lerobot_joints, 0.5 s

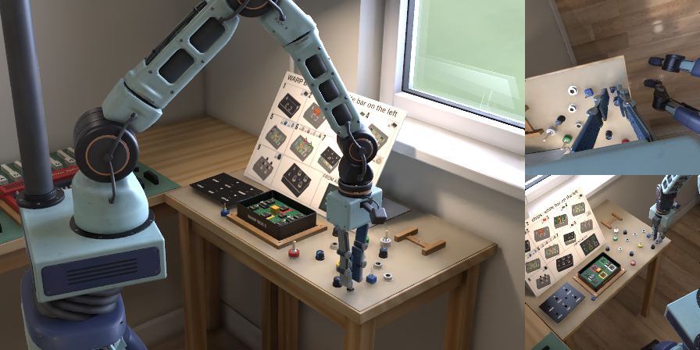R joints 7 40 -4 112 6 28 55, 479 -75 844, 1 0 -100, -94 -34 -1, 19. Torso joints 383. Base. Camera -163 -1256 1650, 33 85 -41, 93 -36 0
{"j1.pos": 6.7, "j2.pos": 39.5, "j3.pos": -3.7, "j4.pos": 111.9, "j5.pos": 5.6, "j6.pos": 28.3, "j7.pos": 55.5, "grip.pos": 14, "t1.pos": 383.4, "forward.pos": 0.0, "left.pos": 0.0, "turn_left.pos": 0.0}

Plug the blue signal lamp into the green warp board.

{"j1.pos": 6.8, "j2.pos": 41.1, "j3.pos": -3.5, "j4.pos": 111.8, "j5.pos": 5.8, "j6.pos": 26.8, "j7.pos": 55.3, "grip.pos": 0, "t1.pos": 383.5, "forward.pos": 0.1, "left.pos": 0.1, "turn_left.pos": 0.0}
